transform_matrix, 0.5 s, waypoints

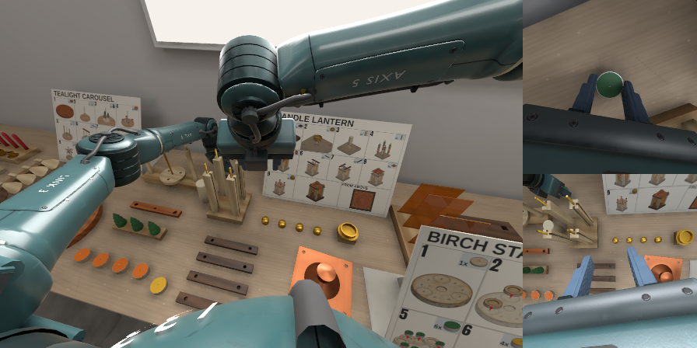R 405 80 299, 47 5 -88, 17 -99 3, 49. L 662 270 39, 21 -16 -96, -58 -82 0, 36. Base. Head 12 42. Camera 111 17 545, 72 15 -67, 20 -98 0
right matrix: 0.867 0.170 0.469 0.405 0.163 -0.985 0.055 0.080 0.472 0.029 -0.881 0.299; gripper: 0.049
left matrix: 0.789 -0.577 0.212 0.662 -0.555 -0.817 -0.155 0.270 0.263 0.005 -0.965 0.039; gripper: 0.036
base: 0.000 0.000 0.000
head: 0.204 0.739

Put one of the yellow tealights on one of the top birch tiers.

right matrix: 0.741 0.620 0.259 0.372 0.592 -0.785 0.183 0.138 0.317 0.018 -0.948 0.262; gripper: 0.062
left matrix: 0.789 -0.577 0.210 0.659 -0.556 -0.817 -0.155 0.270 0.261 0.006 -0.965 0.162; gripper: 0.025
